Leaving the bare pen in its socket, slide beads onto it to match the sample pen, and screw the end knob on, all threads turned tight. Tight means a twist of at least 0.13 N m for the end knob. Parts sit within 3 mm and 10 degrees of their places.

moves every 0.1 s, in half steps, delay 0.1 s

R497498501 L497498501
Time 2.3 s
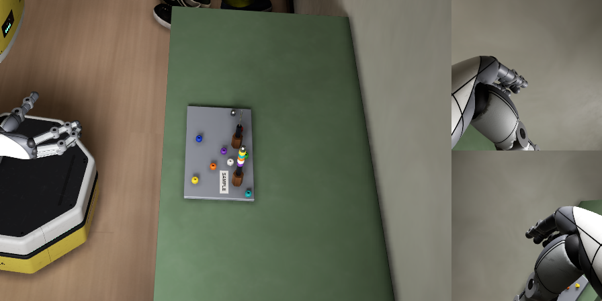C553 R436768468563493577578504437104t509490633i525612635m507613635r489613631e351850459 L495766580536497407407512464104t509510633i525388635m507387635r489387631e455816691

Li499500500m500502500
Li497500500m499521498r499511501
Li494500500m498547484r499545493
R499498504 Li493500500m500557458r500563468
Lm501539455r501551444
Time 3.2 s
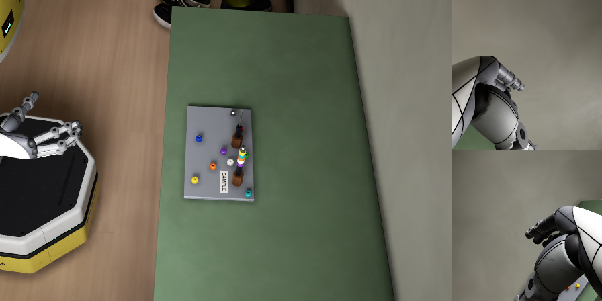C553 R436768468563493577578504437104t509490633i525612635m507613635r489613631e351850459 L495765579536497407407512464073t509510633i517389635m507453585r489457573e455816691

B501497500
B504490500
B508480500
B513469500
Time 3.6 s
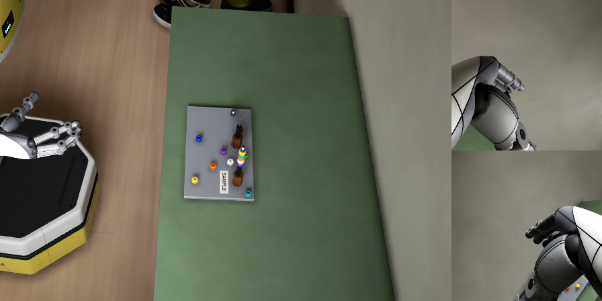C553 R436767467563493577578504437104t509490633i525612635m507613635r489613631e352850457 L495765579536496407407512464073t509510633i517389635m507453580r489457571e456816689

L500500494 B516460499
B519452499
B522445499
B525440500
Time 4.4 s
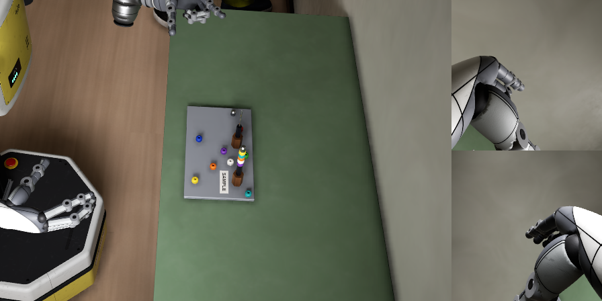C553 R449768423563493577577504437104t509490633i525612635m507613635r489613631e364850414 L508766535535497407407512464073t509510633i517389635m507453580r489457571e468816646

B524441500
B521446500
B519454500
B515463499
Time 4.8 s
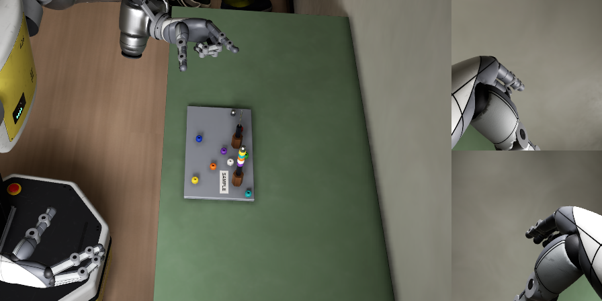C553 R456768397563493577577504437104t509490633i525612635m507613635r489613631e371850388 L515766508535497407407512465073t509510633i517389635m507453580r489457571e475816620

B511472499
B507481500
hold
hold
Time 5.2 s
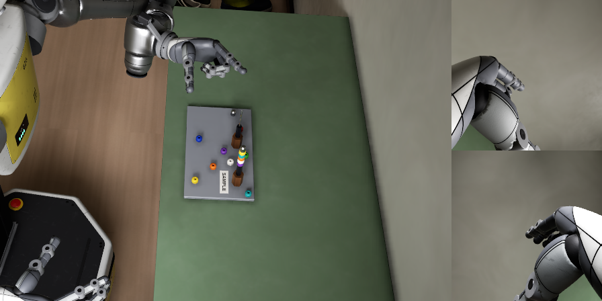C553 R459768384563492577577504437104t509490633i525612635m507613635r489613631e374850375 L519766495535497406407512465073t509510633i517389635m507453580r489457571e479816607

hold
hold
hold
hold
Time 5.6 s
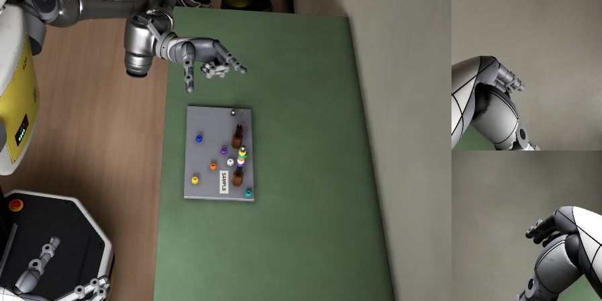C553 R459768384563493577577504437104t509490633i525612635m507613635r489613631e374850375 L518765496535497406407512465073t509510633i517389635m507453580r489457571e479816606

hold
hold
hold
R497492501 L497492501
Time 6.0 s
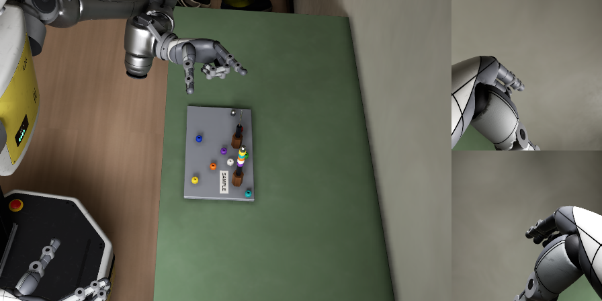C553 R459768384563493577577504437104t509490633i525612635m507613635r489613631e374850375 L519766495535497406407512465073t509510633i517389635m507453580r489457571e479816606

R497482501e503484499 L497482501e500484500
R499470502e501470503 L497470501e497472501
R499460504e501460504 L497460503e497460501
R497450503e501454496 L499452504e502454501
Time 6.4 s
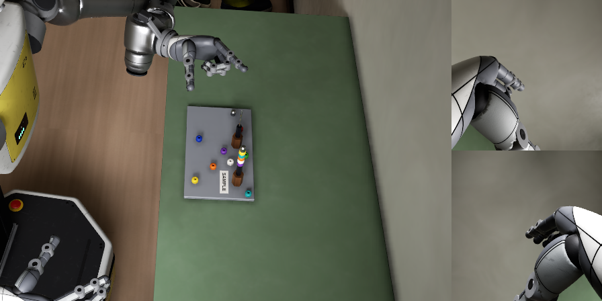C553 R459764383563493577577504437104t509490633i525612635m507613635r489613631e374847375 L519762495535497406407512465073t509510633i517389635m507453580r489457571e479813606

R497444503e502448488 L499444504e504450499
R497448501e503452492 L499448502e504454499
R497454501e503456499 L497454501e501456498
R497456501e501458503 L497456501e500458500
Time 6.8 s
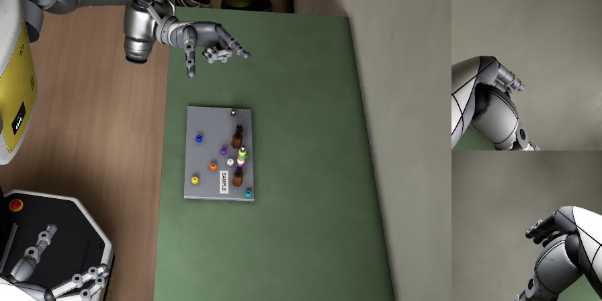C553 R459753383563493577577504437104t509490633i525612635m507613635r489613631e375835373 L519751495535497406407512465073t509510633i517389635m507453580r489457571e480801606

R499456504e502458501 L497456503e500458500
R499454504e501456498 L497456503e500458500
R499456504e502458501 L497456503e500458500
R497456501e502458501 L497456501e500458500
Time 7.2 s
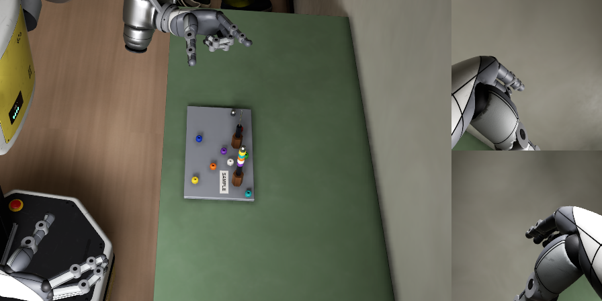C553 R459744384563493577577504437104t509490633i525612635m507613635r489613631e375825373 L519742495535497406407512465073t509510633i517389635m507453580r489457571e480792606

R497456501e502458501 L497456501e500458500
R497454503e500456500 L499456504e500458500
R497456503e502458501 L499456504e497458501
R497456503e502458501 L497456503e500458500
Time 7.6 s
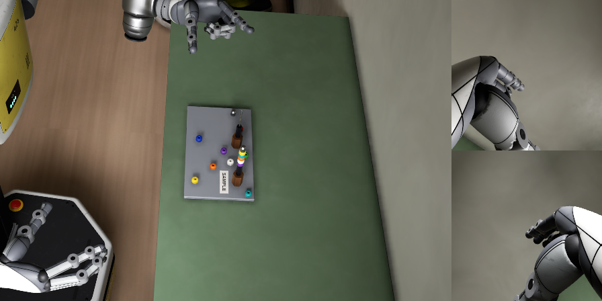C553 R459736384563493577577504437104t509490633i525612635m507613635r489613631e375819373 L519734495535497406407512465073t509510633i517389635m507453580r489457571e480785606

R497456501e503458499 L497456503e500458500
R499458502e500458500 L497458501e500460500
R499458504e502458501 L497458501e498460499
R497458503e501460504 L497460503e497460501
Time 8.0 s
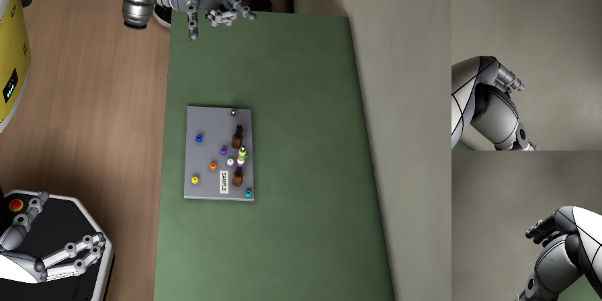C553 R459726383563493577577504437104t509490633i525612635m507613635r489613631e374808373 L519724495535497406407512465073t509510633i517389635m507453580r489457571e480774606

R497466503e501466511 L497466503e493466502
R497478503e501478511 L497478503e493478502
R497488503
hold
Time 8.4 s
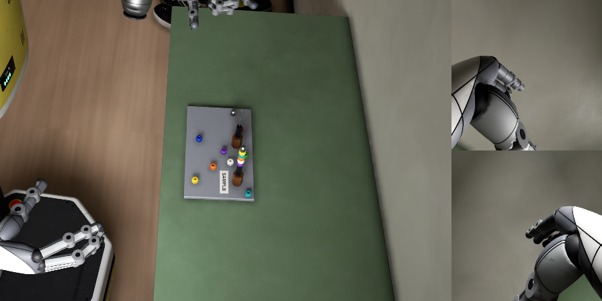C553 R459721384563493577577504437104t509490633i525612635m507613635r489613631e374803375 L518718495535497406407512465073t509510633i517389635m507453580r489457571e479769606

L499496502
hold
hold
L503512499504496501500t501496501i500502501e499522483
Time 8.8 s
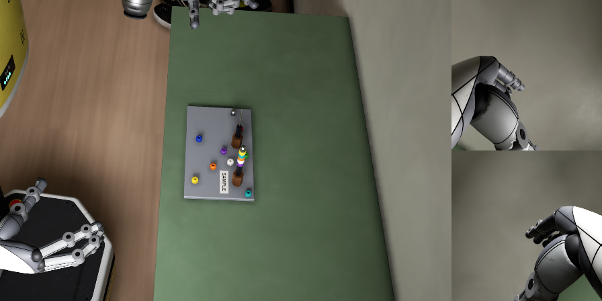C553 R459720384563493577577504437104t509490633i525612635m507613635r489613631e374803375 L519718495535497406407512465073t509510633i517389635m507453580r489457571e479769606

L506530494507490504500t501493501i499505501e501542466
L507552492510484508500t501491500i499508500
L503564491514480509500t502490500i500510500e497552453
L498572493516478510500t501490500i500510500e489562444
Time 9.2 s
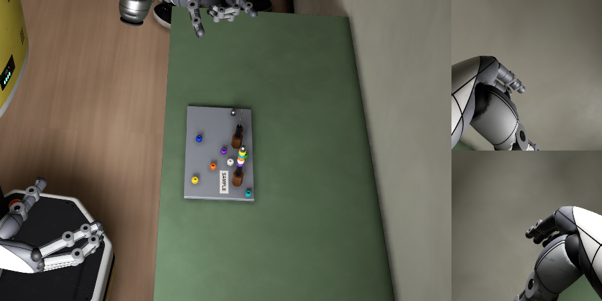C553 R459720384563493577577504437104t509490633i525612635m507613635r489613631e374803375 L520724494541502409409511459062t510503634i516395636m507453580r489457571e479775601

L496576494515478511500t502490500i500510500
R497498503 L493578496514478513500t502490500i500510500
L491576495514476513500t502489500i500510500e496534454
L491576497516476514500t502490500i500510500e489540450
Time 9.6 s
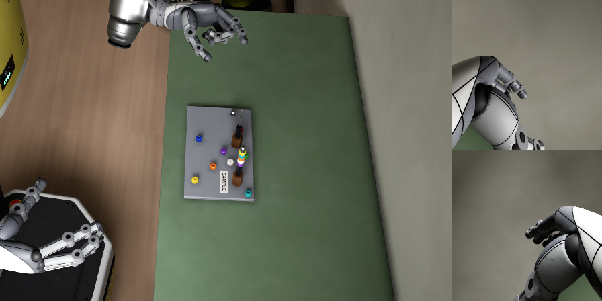C553 R459720383563493577577504437104t509490633i525612635m507613635r489613631e374803375 L521741493554515417416509447043t512490634i516409636m507453580r489457571e477787590

L488576498514476515500t501491500i500511500e470562437
L485578501514476515500t501492500i500511500e448580428
L482576502514476515500t501493500i500506500e434582425
L480576504511476516500t500497500e424578426
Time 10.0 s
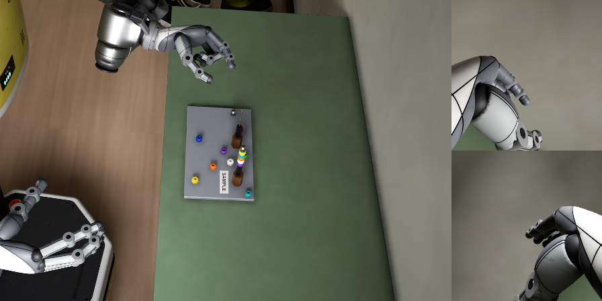C553 R459720383563493577577504437104t509490633i525612635m507613635r489613631e374803375 L518760492566531431426506433022t514477634i516424636m507453580r489457571e467803575

L477576505511476516500t500492498i501513497m500500499r500500499e414572429
L474576508511476516500t500501500i500503500m500500501r501500500e409566433
L472576509509476518500t500499500m500500501r501500500e419550445
L469578511509476518500t500493499i501505499m500500499r500500499e439534462
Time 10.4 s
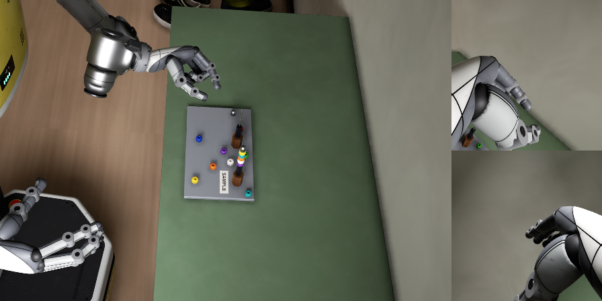C553 R459720383563493577577504437104t509490633i525612635m507613635r489613631e374803375 L514777494572544446438504421015t515473633i517430635m507453580r490457571e449817561

L467576510509476518500t502480495i503520494m500500496r499500497e451524475
L466574514509476518500t500501501i499497500m500500501r499500501e444524473
L463572515507476517500t499507502m500500502r500500502e420528462
L461572516507478517500e400530453
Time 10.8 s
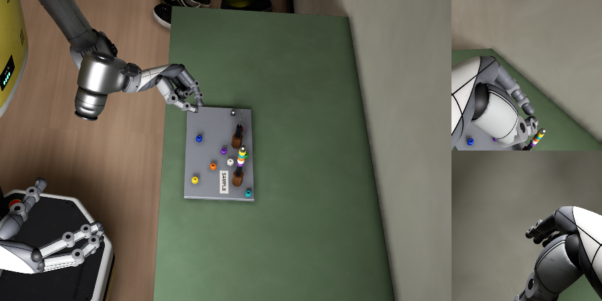C553 R459720384563493577577504437104t509490633i525612635m507613635r489613631e374803375 L508791496573555459450502413000t517461632i518440632m507453578r489457570e441820558

L459570516505478516500e390526450
L458566518505478516500e399518455
L460558518503482516500e423508472
L466544518502486511500e441504482
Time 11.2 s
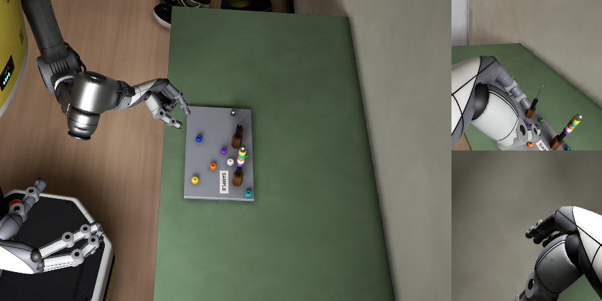C553 R459720383563492577577504437104t509490633i525612635m507613635r489613631e374803375 L499808500571566475466501406014t515471634i516428635m507453580r489457572e416826547

L476528515502490507500e460502488
L484512509
hold
hold
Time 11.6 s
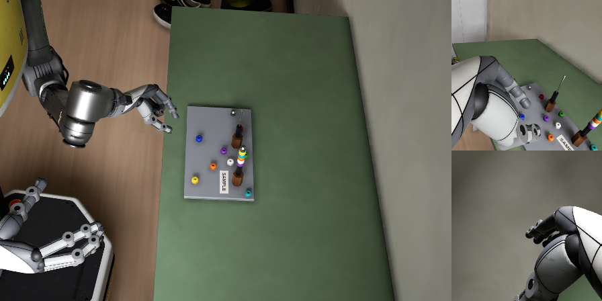C553 R459720384563493577577504437104t509490633i525612635m507613635r489613631e375803375 L495814502569569480472500404015t515471634i516428635m507453580r489457572e410826546

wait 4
L499498504
hold
hold
L497498501
L499500502
L514516509499500502500
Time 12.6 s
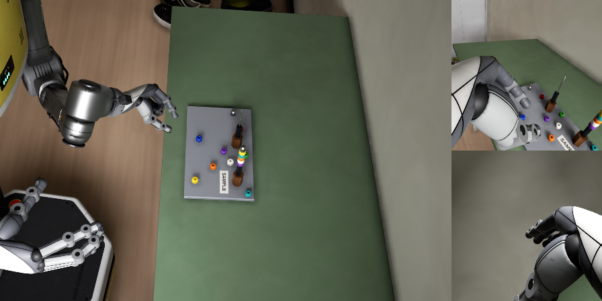C553 R459720384563493577577504437104t509490633i525612635m507613635r489613631e374803375 L494813502569569480472500404015t515471634i516428635m507453580r489457572e410826546

L532536517501498503500
L551558525501496504500
L564572530503496505500e524500523
L569578532502496507500e530500525
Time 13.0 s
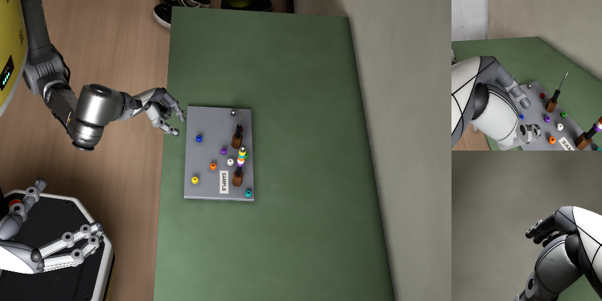C553 R459720384563493577577504437104t509490633i525612635m507613635r489613631e374803375 L503823506567571481473500404015t515471634i516428635m507453580r489457572e413826550

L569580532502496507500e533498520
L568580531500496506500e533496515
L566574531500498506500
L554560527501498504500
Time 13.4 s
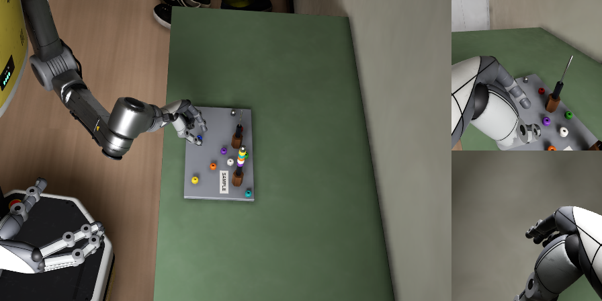C553 R459720384563493577577504437104t509490633i525612635m507613635r489613631e374803375 L515838512565574484476500403015t515471634i516428635m507453580r489457572e418826553

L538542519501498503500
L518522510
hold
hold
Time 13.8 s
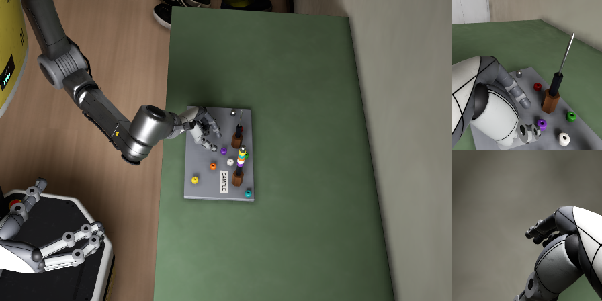C553 R459720384563493577577504437104t509490633i525612635m507613635r489613631e374803375 L524848516563576485477500403015t515471634i516428635m507453580r489457572e422825554

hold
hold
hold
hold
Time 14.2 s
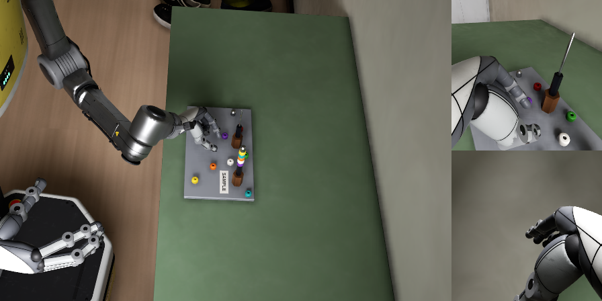C553 R459720384563493577577504437104t509490633i525612635m507613635r489613631e374803375 L524848516563576485477500403015t515471634i516428635m507453580r489457572e422825554

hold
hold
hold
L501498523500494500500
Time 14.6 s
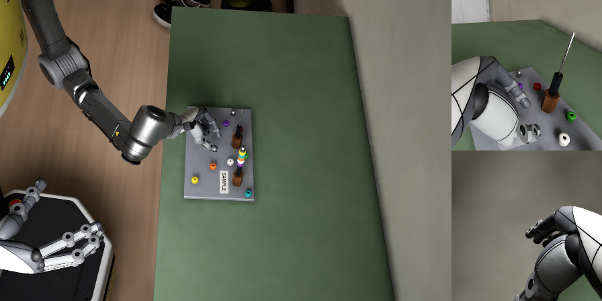C553 R459720384563493577577504437104t509490633i525612635m507613635r489613631e374803375 L524848516563576485477500403015t515471634i516428635m507453580r489457572e422825554

L504498550499488502500
L505500578499482502500e501500523
L505500590500478500500e501500530
L505498580500480500500e501500523
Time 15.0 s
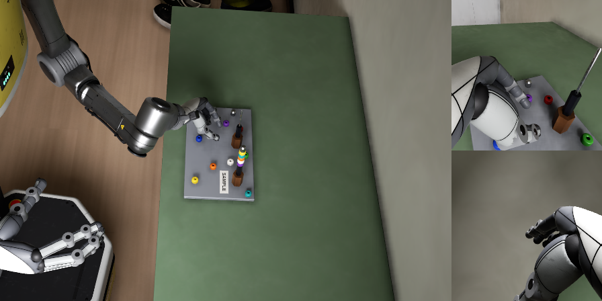C553 R459720383563492577577504437104t509490633i525612635m507613635r489613631e374803375 L525848527564577491486500401015t515471634i516428635m507453580r489457572e422825556

L504498556500486500500e502500513
L502498530
hold
L497498501500498500500
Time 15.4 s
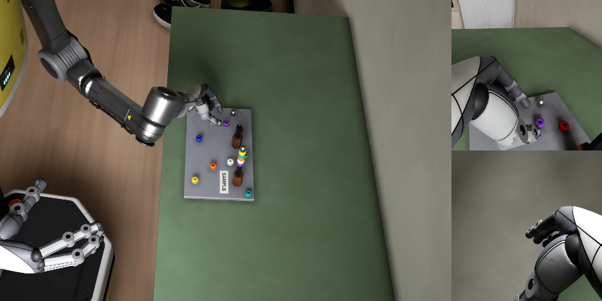C553 R459720383563493577577504437104t509490633i525612635m507613635r489613631e374803375 L526848537564577496494500400015t515471634i516428635m507453580r489457572e422826561

L497500501
L499500502
L506508502
L510514501
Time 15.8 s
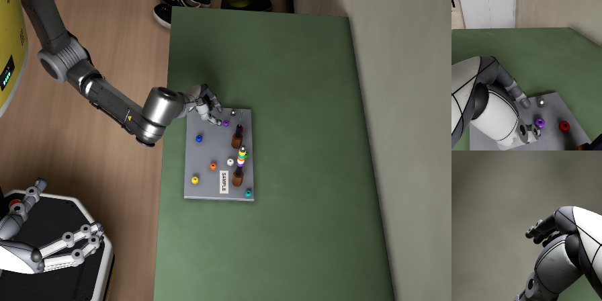C553 R459720383563493577577504437104t509490633i525612635m507613635r489613631e374803375 L526848537564577497495500400015t515471634i516428635m507453580r489457572e422826560

L513518500
L515518501t500499500i500501500
L515516501t501495500i500504500
L511514499
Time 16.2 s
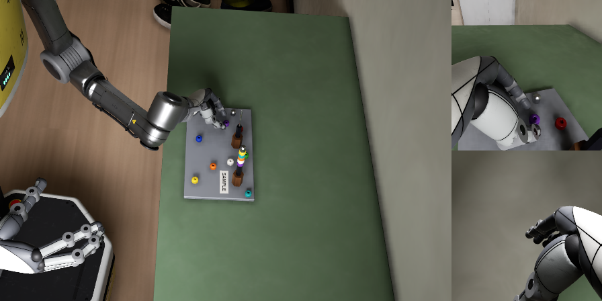C553 R459720383563493577577504437104t509490633i525612635m507613635r489613631e374803375 L529852537564577497495500400014t515471634i516428635m507453580r489457572e423825559

L506508502i500504500
L501502503t500497500i500504500
Lt500497500i500504500
Lt501496500i501505500
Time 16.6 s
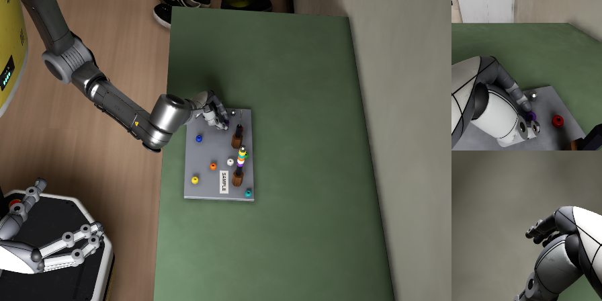C553 R459720383563493577577504437104t509490633i525612635m507613635r489613631e374803375 L531853537564577497495500400007t516466634i517433635m507453580r489457572e425825559

Lt501496500i501505500
Lt500498499i500502499
L499500502500502500500t501493498i501506498m500500498r500500498
L499494502500510500500t501488496i501510496m500500496r500500497
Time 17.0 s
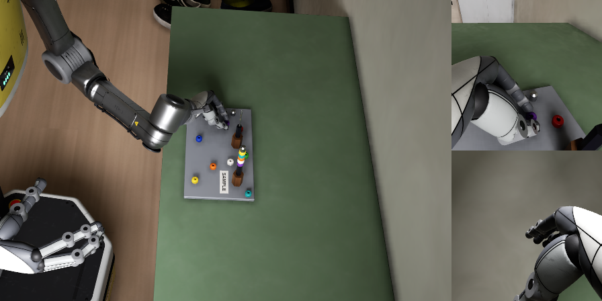C553 R459720383563493577577504437104t509490633i525612635m507613635r489613631e374803375 L531853537564577497495500400005t516465634i517436635m507453580r489457572e425825559

L500484500500518500500t501488497r500500497e499498534
L499468496501528498500t501493498i501506498m500500497r500500497e506494557
L501454490500536500500t500496499i500504499m500500497r500500497e508490564
L505434485500540500500t500495499i501505499m500500497r500500497e511488556
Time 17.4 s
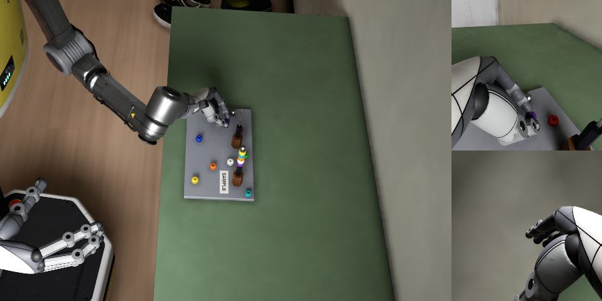C553 R459720384563492577577504437104t509490633i525612635m507613635r489613631e374803375 L531849536563577487480500402003t516464634i517436635m507453576r489457567e424825566

L509414480500542500500t500493498i501506498m500500497r500500497e520486547
L511406479500542500500t500495499i501505499m500500497r500499497e530484544
L513408479498540499500t500495499m500500497e536480544
L513416481498540499500t500495499r500498499e540478545
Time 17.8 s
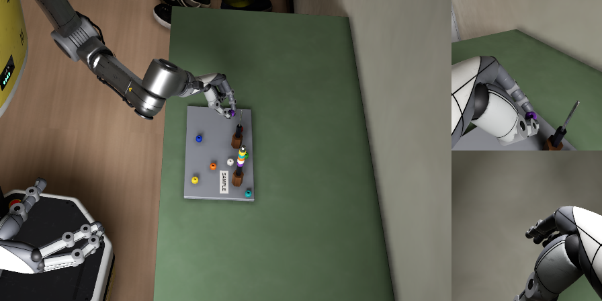C553 R459720383563492577577504437104t509490633i525612635m507613635r489613631e374803375 L533830530555577468449500414004t516464634i517436636m507452572r489456563e430821579

L512424483500538500500e540476543
L509436486500532500500t501494498i501506498
L508450488498522499500t501493498i501507497m500499499r500500499
L504470493498512499500t500494498i500506498m500499498
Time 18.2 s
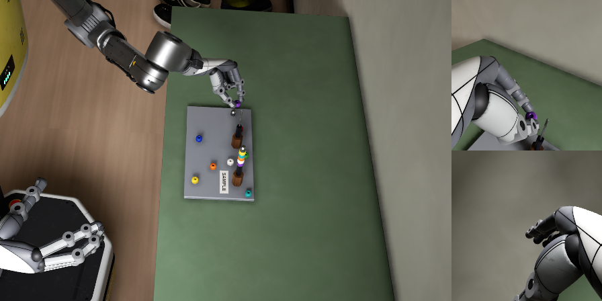C553 R459720384563493577577504437104t509490633i525612635m507613635r489613631e374803375 L535816526547577456431500427004t516464634i517436635m507452570r489454563e437816585

Lt500495499i500504499m500500499
Lm500501501
Lr500500501
Li501505498
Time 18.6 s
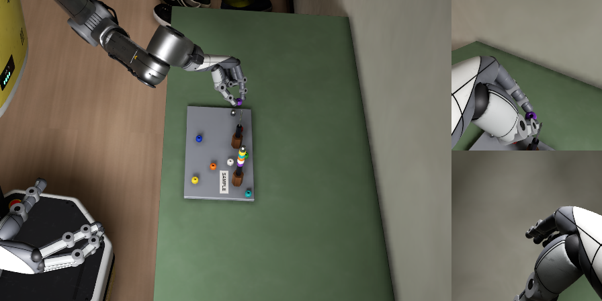C553 R459720383563492577577504437104t509490633i525612635m507613635r489613631e374803375 L536815525546577455430500429004t516464634i517435636m507452570r489455562e438816585

hold
L501500496
L506500487
L508498482
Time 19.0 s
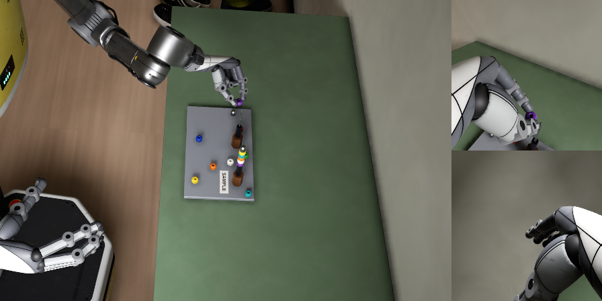C553 R459720384563493577577504437104t509490633i525612635m507613635r489613631e374803375 L536815524546577455430500429004t516464634i517436635m507452571r489455563e438816585

L508498482
L506500489
L501504496
L500506500
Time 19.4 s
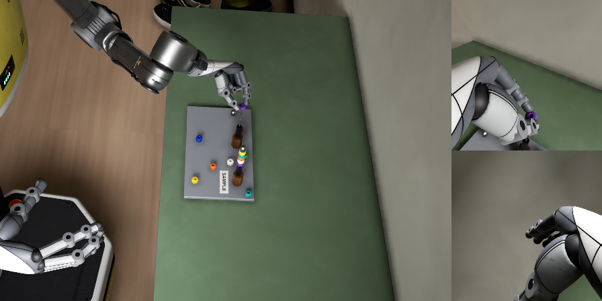C553 R459720383563493577577504437104t509490633i525612635m507613635r489613631e374803375 L538816521546577455430500429004t516464634i517436635m507452571r489455563e441816582

L497508501
L497508501
L497510501e500498506
L499518504
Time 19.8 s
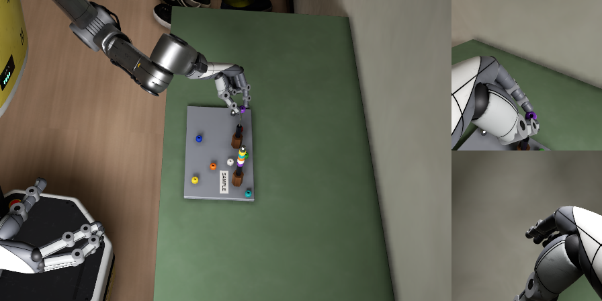C553 R459720383563493577577504437104t509490633i525612635m507613635r489613631e374803375 L538818520546577455430500429004t516464634i517436635m507452571r489455563e440816582

L499530504
L497542503
L497546501
L497546501
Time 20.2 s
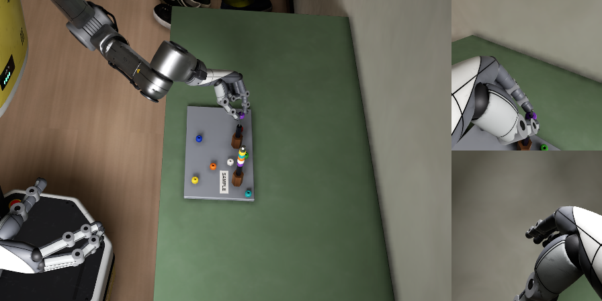C553 R459720384563493577577504437104t509490633i525612635m507613635r489613631e374803375 L538824521546577455430500429004t516464634i517436635m507452571r489455563e438817582

L497542501e488504504
L499530504
L499514504
hold
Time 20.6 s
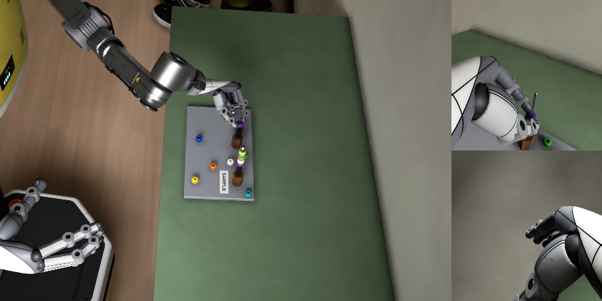C553 R459720384563493577577504437104t509490633i525612635m507613635r489613631e374803375 L538832521546577455430500429004t516464634i517436635m507452571r489455563e434818583

hold
Lt500498499i500502499
Lt500499500i500501500
Lt500501500i500499500
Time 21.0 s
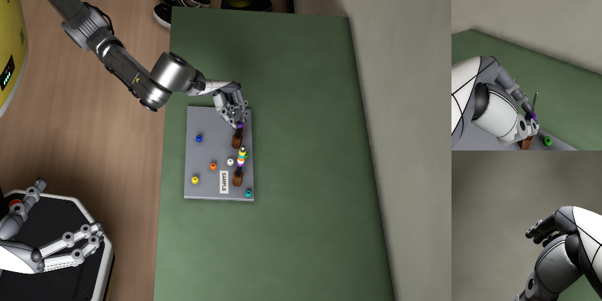C553 R459720383563493577577504437104t509490633i525612635m507613635r489613631e374803375 L538832521546577455430500429005t516465634i517435635m507452571r489455563e434818583

hold
Lt500501500i500499500
Lt500501500i500499500
Lt500503500i500497500
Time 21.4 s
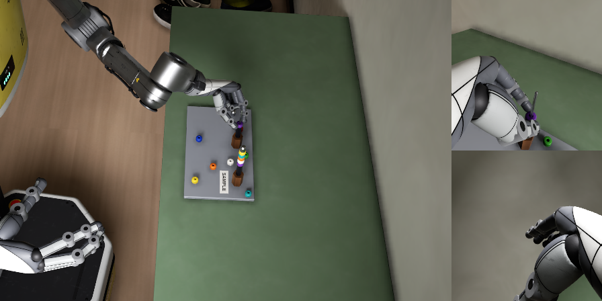C553 R459720384563493577577504437104t509490633i525612635m507613635r489613631e374803375 L538832521546577455430500429007t516466634i517434635m507452571r489455563e434818583

hold
Li499497500m500501503r500501504
Lt500501500m500502504r500501506
L494502506500496500500t499503500i499497500m500502505r500501506
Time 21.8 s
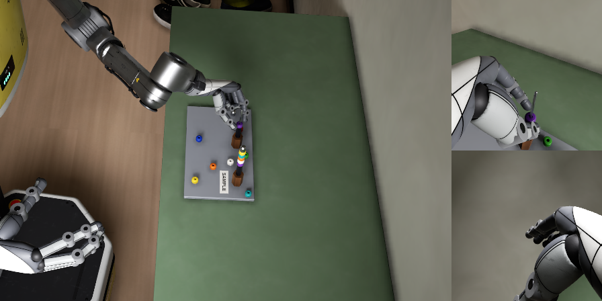C553 R459720384563493577577504437104t509490633i525612635m507613635r489613631e374803375 L538832521546577455430500429010t515469634i517430635m507454573r489456567e434818583

L482506515500486500500i500497500m500501504r500501504
L471510516500476500500
L465514509498468499500m499500502
L466524495499462497500m499499502r500500501
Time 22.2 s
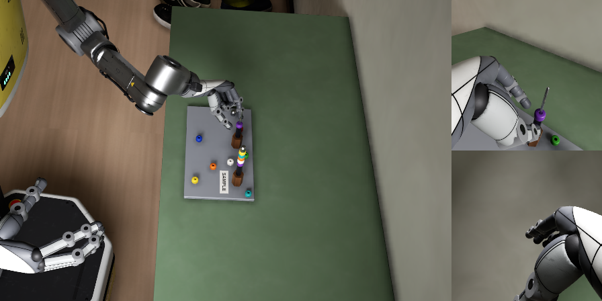C553 R459720384563493577577504437104t509490633i525612635m507613635r489613631e374803375 L534834523551577460439500421014t515471634i517427635m507455577r489457570e431820580

L467534474501458498500e484518423
L471542448500458500500e512508422
L483550427500460500500m500499501e526502405
L493546426501466498500e524498396
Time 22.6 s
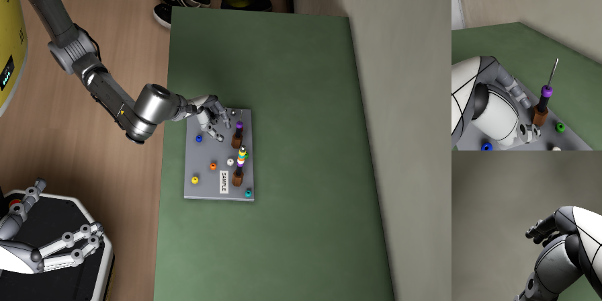C553 R459720383563493577577504437104t509490633i525612635m507613635r489613631e374803375 L528842516561576476464499407015t515471634i517427635m506454579r489457571e427824566

L499532441501474498500m500499501e517496411
L499516466500484500500e513494443
L500504487
hold
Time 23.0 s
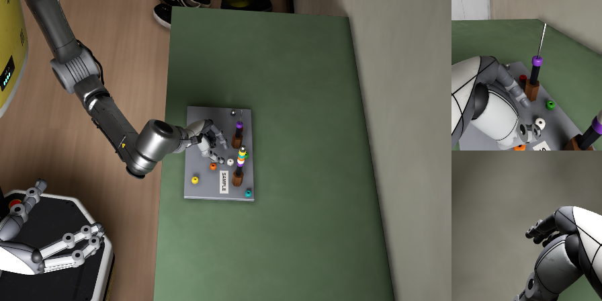C553 R459720383563492577577504437104t509490633i525612635m507613635r489613631e374803375 L529848506565575487480500402015t515471634i517427635m507453580r489457571e431823549

hold
hold
L504506499
L511514499
